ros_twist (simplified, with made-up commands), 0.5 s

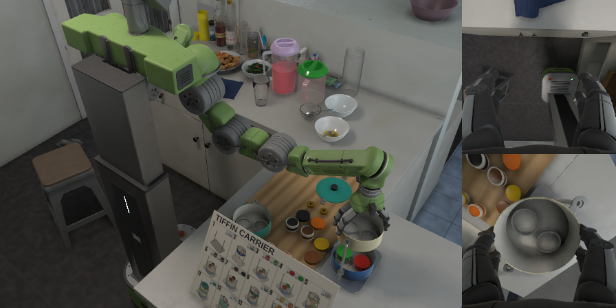R 131 -773 203, 1 0 -100, 70 -71 1, 124, tips 19 -73 146, 18 67 147, -18 67 147, -18 -72 146. L 459 263 151, 0 0 -100, 0 -100 0, 126, tips 18 74 147, 18 -74 147, -18 -74 147, -18 74 147. Base. Camera -746 -1049 1253, 56 50 -66, 64 -77 -5

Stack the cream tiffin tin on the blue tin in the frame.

right_twist: {linear: {x: 0.002, y: -0.001, z: -0.013}, angular: {x: 0.00, y: 0.00, z: 0.00}}
right_gripper: {position: 0.108}
right_thumb: {thumb_x: 0.000, thumb_y: 0.000, thumb_z: 0.000}
right_index: {index_x: 0.000, index_y: 0.000, index_z: 0.000}
right_middle: {middle_x: 0.000, middle_y: 0.000, middle_z: 0.000}
right_ring: {ring_x: 0.000, ring_y: 0.000, ring_z: 0.000}
left_twist: {linear: {x: 0.000, y: 0.000, z: 0.000}, angular: {x: 0.00, y: 0.00, z: 0.00}}
left_gripper: {position: 0.126}
left_thumb: {thumb_x: 0.000, thumb_y: 0.000, thumb_z: 0.000}
left_index: {index_x: 0.000, index_y: 0.000, index_z: 0.000}
left_middle: {middle_x: 0.000, middle_y: 0.000, middle_z: 0.000}
left_ring: {ring_x: 0.000, ring_y: 0.000, ring_z: 0.000}
cmd_vel: {linear: {x: 0.000, y: 0.000}, angular: {z: 0.000}}
